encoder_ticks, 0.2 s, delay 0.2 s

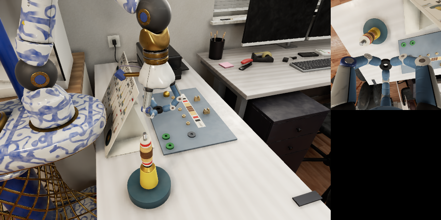R joints -20 17 -60 113 18 60 -96, 388 -206 270, 0 0 -100, 68 73 0, 23, tips 0 -20 132, 17 9 132, -17 9 132. Torso joints 577. Base. Camera 284 -670 607, 21 79 -57, 96 -27 -1
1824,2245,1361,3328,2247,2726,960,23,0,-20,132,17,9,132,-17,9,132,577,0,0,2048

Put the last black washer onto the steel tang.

1904,2223,1337,3336,2222,2732,866,8,0,-19,131,13,8,130,-14,6,130,578,0,0,2048
